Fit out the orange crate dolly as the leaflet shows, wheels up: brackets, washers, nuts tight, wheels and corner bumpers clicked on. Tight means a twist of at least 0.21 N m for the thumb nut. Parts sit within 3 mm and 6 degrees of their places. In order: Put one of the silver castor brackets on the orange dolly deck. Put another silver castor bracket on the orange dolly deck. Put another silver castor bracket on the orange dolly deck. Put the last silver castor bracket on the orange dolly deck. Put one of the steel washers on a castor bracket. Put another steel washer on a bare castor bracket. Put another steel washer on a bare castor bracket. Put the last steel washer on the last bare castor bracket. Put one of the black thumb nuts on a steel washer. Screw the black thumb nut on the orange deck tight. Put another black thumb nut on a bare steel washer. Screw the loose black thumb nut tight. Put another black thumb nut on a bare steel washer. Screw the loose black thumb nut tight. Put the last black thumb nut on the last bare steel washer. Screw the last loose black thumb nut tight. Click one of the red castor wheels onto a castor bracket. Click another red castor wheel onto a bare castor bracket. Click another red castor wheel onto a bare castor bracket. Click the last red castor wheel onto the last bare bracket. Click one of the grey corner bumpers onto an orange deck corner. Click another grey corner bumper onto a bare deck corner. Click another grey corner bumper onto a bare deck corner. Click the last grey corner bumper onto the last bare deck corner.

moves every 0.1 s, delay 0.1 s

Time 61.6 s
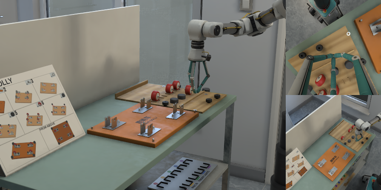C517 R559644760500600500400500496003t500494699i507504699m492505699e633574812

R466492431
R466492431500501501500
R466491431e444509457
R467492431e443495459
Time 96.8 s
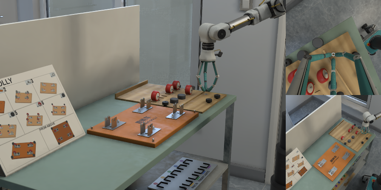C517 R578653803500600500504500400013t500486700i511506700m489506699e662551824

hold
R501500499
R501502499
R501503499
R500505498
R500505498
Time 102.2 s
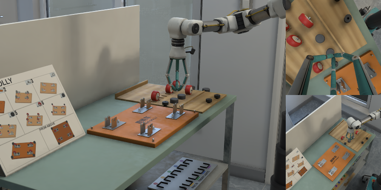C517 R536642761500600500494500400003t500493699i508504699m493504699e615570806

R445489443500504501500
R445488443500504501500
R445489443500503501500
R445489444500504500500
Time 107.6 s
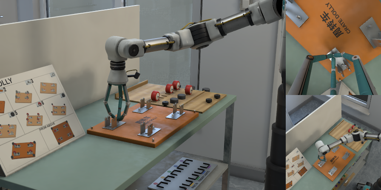C517 R475652683500600500485500401003t500493699i508504699m493504699e558574723

hold
Rt500505498i492496497m507495497
Rt500500499i497499499m502498499
Rt500494500i503502500m496502500
Rt500492500i505503500m494503500
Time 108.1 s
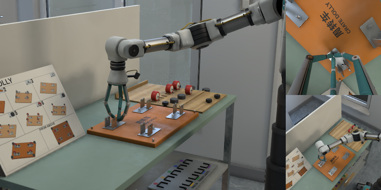C517 R475652683500600500485500401003t500493699i507504699m493504699e558574723

Rt500493501i506504501
Ri503502500
R501493499
R501482499
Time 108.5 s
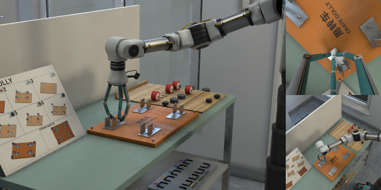C517 R475652683500600500485500401017t500485700i513507699m487507699e558574723

R506471505
R514464515
R524468530500499500500t500495500i505503500m495503500
R534478544t500489500i510506500m490506500e527496553
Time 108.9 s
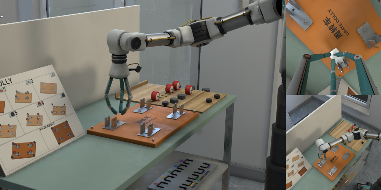C517 R477644686500600500485500401018t500485700i513508699m487507699e559572727

R541489553500498500500t500489500i510506500m491506500
R544495557499498500500
R545498558500497499500i502501500m498501500
R546499559
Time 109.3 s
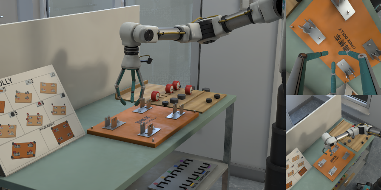C517 R489640703499600500487500401042t500473700i524514699m477514699e569572745

R545498559500498499500
R546498559500498499500
R546498558500498500500
R546499558500498500500
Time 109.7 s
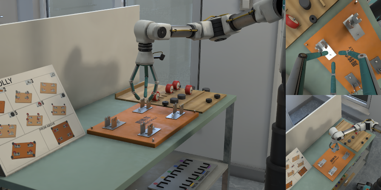C517 R503640722499600500490500401042t500472700i524514699m477513699e584571761

R545499558500498500500
R545500558500498499500e553483534
R542504554500498499500
R536513546500498499500
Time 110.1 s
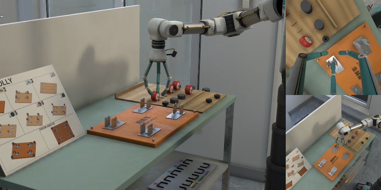C517 R517641742499600499492499400042t500472700i524514699m477513699e601568774

R527521533
R516525520
R508522509
hold
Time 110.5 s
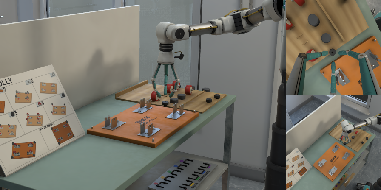C517 R525647753500600499494499400042t500472700i524514699m477513699e612566780

hold
hold
hold
hold
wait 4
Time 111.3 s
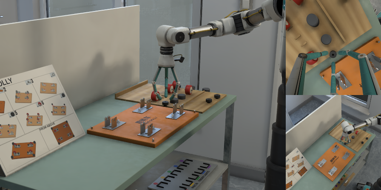C517 R525650753500600499494499400042t500472700i524514699m477513699e613567779

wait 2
R500504499
R499510499501499501500
R500514499
R500514499
R501510499
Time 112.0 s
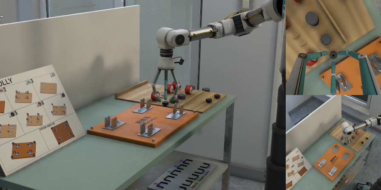C517 R525653753500600500494500400042t500472700i524514699m477513699e613568779

Rt500503500i498499500m502499500
Rt500509500i493496500m507496500
Rt500513500i490494500m510494500
Rt500502500i499499500m501500500
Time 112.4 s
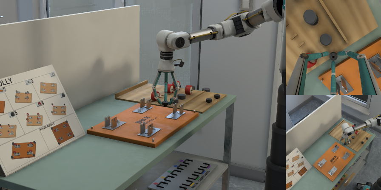C517 R525655753499600500494500400030t500479700i519511699m481511699e613569779

Rt500505498i494497498m506497498
Rt500509497i489493496m511494496
Rt500511496i486492495m514492495
hold
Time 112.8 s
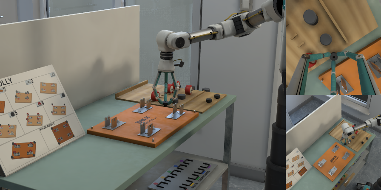C517 R525655753499600500494500400024t500483699i517510699m484509699e613569779

R500496498t500509497
R500486498i486492495
R499473498
R497460494500496500500
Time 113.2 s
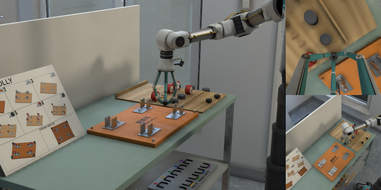C517 R524653753499600500494500400023t500483698i517510699m484509699e613569779

R492453486500489500500
R481457471500477499500
R470467457500466499500
R461480445500457499500
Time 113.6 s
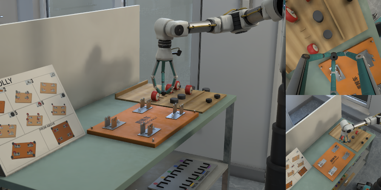C517 R521640748499600500509500400023t500483698i517510699m484509699e610565779

R457489439500451500500e446502473
R455495436500448500500
R455497435500447501500
R454498435500447501500
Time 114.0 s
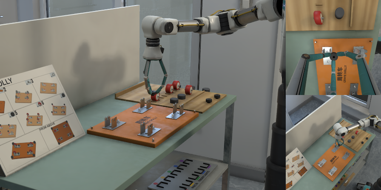C517 R508637729500600499558499419023t500483698i517510699m484509699e593566770

R454498435500447501500
R455499435500447501500
R455499435500447501500t500508498i486491495m513494496
R455499435500447501500
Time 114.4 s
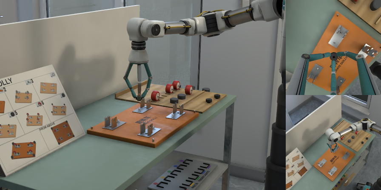C517 R493637709500600499594499465023t500483698i517510699m484509699e575566756

R455500437500448501500
R460507443500453501500
R467515452500461501500
R479523468500473501500
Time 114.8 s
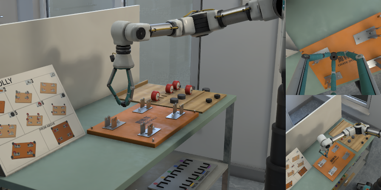C517 R479638689501600499598499519023t500483699i517509699m485509699e560563737

R489525482
R496519493
R499511498500498501500
R500503499
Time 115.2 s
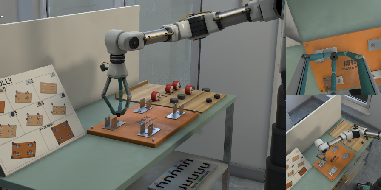C517 R475646683501600499593500536023t500483699i517509699m485509699e556565727

R501500498
hold
hold
hold
R501504498
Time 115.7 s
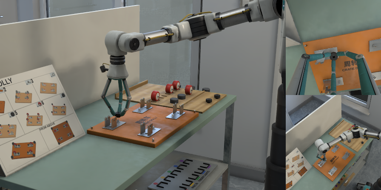C517 R475646683500600499593500537023t500483699i517509699m485509699e556566727

R501508497501500501500
R501512497
R501512498501504500500
R502509499500524500500e499504496
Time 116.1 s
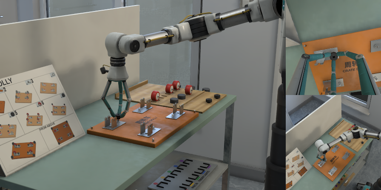C517 R475649683500600500593500537023t500483699i517509699m485509699e556567726

R501505499500547500500
R501501498500564500500i485494495m511494496
R502501499500573500500
R502501499500577500500
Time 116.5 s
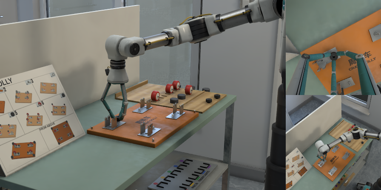C517 R475651683500600500599500489023t500483699i518509699m486510698e557569725

R502501498500578500500
R502501498500579500500
R502501498500579500500i484495495m510493497e502512492
R502501498500579500500
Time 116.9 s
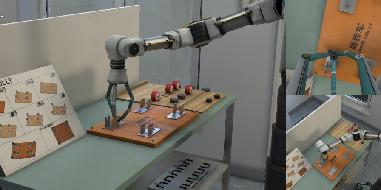C517 R475651683500600500557500418023t500482699i517508699m485509698e558574723

R502501497500578500500
R502501497500578500500
R502501497499579500500
R501501497499579500500
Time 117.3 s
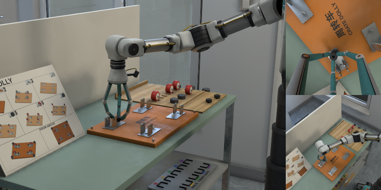C517 R475651683500600500486500401023t500482699i516509698m484508699e559577721

R501501497499579500500m512495496
R501501497500578499500e503513486
R501501497500578499500
R501501497500579500500
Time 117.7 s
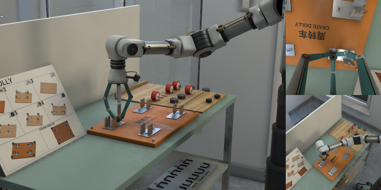C517 R475651683500600500410500456023t500482699i516509698m484508699e561583716

R501501497500579500500
R501501497500579500500i487493496m514496496
R501501497500579500500
R501501497500579500500e504512481
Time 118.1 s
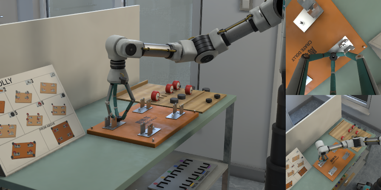C517 R475651683500600500404500529023t500482699i515509698m483508699e562587712

R501501497500578500500
R500501498500578500500
R500501498500578500500
R501501498501579500500
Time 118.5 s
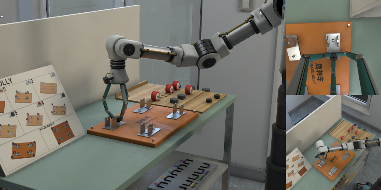C517 R475651683500600499459501591023t500483699i516510699m484509699e563590706

R501501498501575500500e502507477
R501501498501555500500
R501501499500532500500
hold
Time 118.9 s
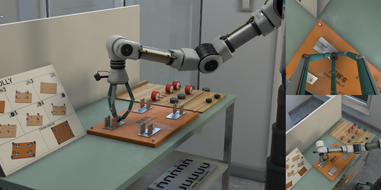C517 R475651682500600500537500593023t500484699i517510699m485510699e564593698

R501501499500505500500i486492495m513492496
hold
hold
Rt500506499i489495497m509494497
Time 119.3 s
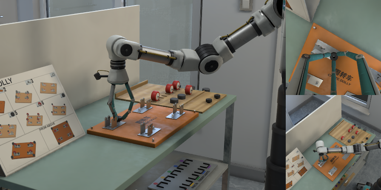C517 R475651683500600500548500588023t500483699i517510699m485510699e564593697

R501499499t500502499i496498499m503498499
R501492500t500499500i501500500m499500500
R501485500500496500500t500499500i501501500m499501500
R501484500500477500500t500498500i501501500m498501500
R501488500500455500500t500504499i493497498m505496498
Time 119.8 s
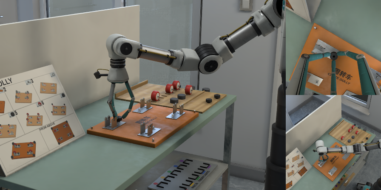C517 R475649683500600500546500589027t500482699i519510699m483511699e564593698

R501495500500438500500t500517494i478487491m521486491e496490523
R500497500500430500500t500500501i500500501m499500501e496488525
R501499500500427500500t500497503i503502504m496502504
R501498499500426500500t500504499i494497499m506497499
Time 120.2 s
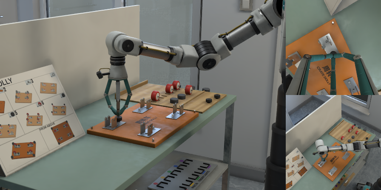C517 R475647683500600500482500598011t500487698i510506697m490505697e563591703

R501499499499426500500t500500501i500500501m500500501
R501499499500426500500
R501499499500426500500t500495502e495484521
R501499499500425500500
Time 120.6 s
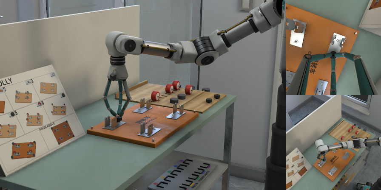C517 R475647683500600500416500554014t500486700i511507699m489506699e562587710

R501498499500425499500
R501499499500425499500
R501498499500426499500
R501499499499426500500
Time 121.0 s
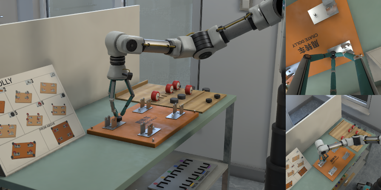C517 R475647683500600500403500475015t500486699i512507700m488507699e560582716

R501498499499426500500
R501499499500425500500
R501498499500425500500
R501499498500425500500e495483510
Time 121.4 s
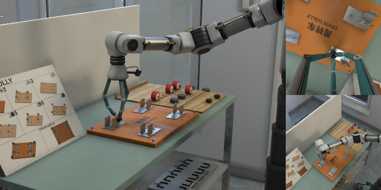C517 R475647683500600500452500412015t500486699i512507700m488507699e559578720

R501499499500425500500
R501499499500425500500
R501499499500426500500
R501499498500426500500
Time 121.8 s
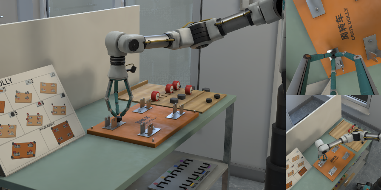C517 R475647683500600500532500405015t500486699i512507700m488507699e558573723

R501498499500425500500
R501498499500425500500
R501498500500425500500
R501499499500429500500
